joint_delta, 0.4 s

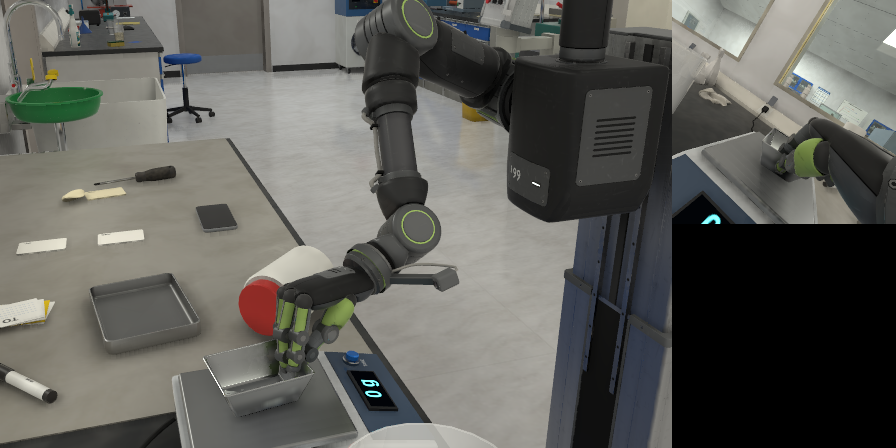R joints 121 -9 43 102 24 53 -29, 514 190 111, 44 32 -84, 85 15 50, 0, tips 14 45 112, 23 59 112, 7 57 115, -12 46 56, -26 44 51. Torso joints 779. Camera 673 854 533, -27 -89 -35, -96 30 -1

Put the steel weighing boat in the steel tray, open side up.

R562568487553543496494500t511542472i499482492m497476485r500500500l500500500
